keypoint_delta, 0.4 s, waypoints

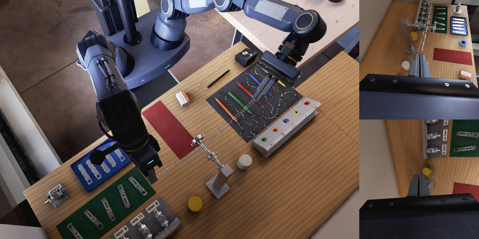R -79 688 146, 21 88 -43, -58 46 67, 1. L 216 691 375, -52 61 -60, -71 9 70, 1. Camera 998, -1 91 41, 100 1 0

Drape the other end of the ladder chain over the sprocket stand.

R514519483505492490511490483 L515520485510490480505489488
